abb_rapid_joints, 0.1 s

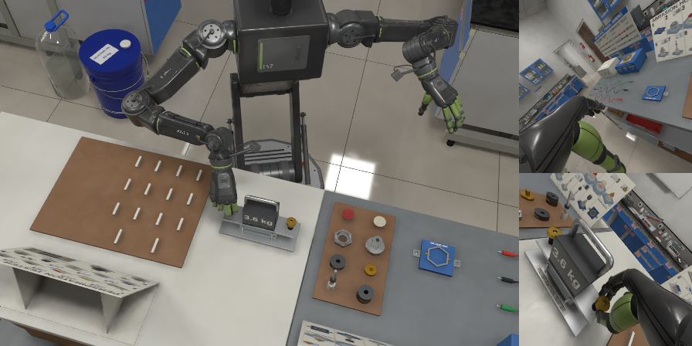R joints 66 52 -66 112 47 -78 56, 520 -216 99, 0 0 -100, 100 0 0, 21, tips 15 29 124, 24 64 125, 6 64 125, -10 40 63, -21 40 57. L joints 12 84 16 133 55 -96 63, 400 421 270, 22 13 -97, -83 -49 -26, 96, tips 15 12 123, 21 -106 124, 4 -106 125, -13 -107 122, -28 -104 102. Torso joints 423. Base. Camera 1348 -259 1510, -55 9 -83, 13 99 2
T_ROB_R: MoveAbsJ [65.8,52.3,-66.3,111.7,47.4,-77.7,56.3], vmax, fine, tool0;
T_ROB_R: g_MoveTo 20.7;
T_ROB_R: Set_thumb [15.1,28.6,123.6];
T_ROB_R: Set_index [24.0,64.4,125.1];
T_ROB_R: Set_middle [6.2,64.4,124.7];
T_ROB_R: Set_ring [-9.6,40.1,63.4];
T_ROB_R: Set_little [-21.5,39.5,57.2];
T_ROB_L: MoveAbsJ [12.2,83.7,15.8,133.5,55.1,-95.6,63.2], vmax, fine, tool0;
T_ROB_L: g_MoveTo 96.0;
T_ROB_L: Set_thumb [15.0,12.0,123.1];
T_ROB_L: Set_index [21.1,-105.7,124.2];
T_ROB_L: Set_middle [4.0,-106.2,125.3];
T_ROB_L: Set_ring [-12.5,-106.9,121.5];
T_ROB_L: Set_little [-28.1,-104.4,102.2];
Set_torso [422.8];
Set_base [0.0,0.0,0.0];

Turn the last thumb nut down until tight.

T_ROB_R: MoveAbsJ [65.8,50.4,-66.3,111.9,44.5,-82.6,63.0], vmax, fine, tool0;
T_ROB_R: g_MoveTo 5.7;
T_ROB_R: Set_thumb [20.1,66.6,106.6];
T_ROB_R: Set_index [21.0,43.4,117.1];
T_ROB_R: Set_middle [5.2,44.4,115.7];
T_ROB_R: Set_ring [-9.6,40.1,60.4];
T_ROB_R: Set_little [-20.5,40.5,55.2];
Set_base [-0.1,0.0,0.0];
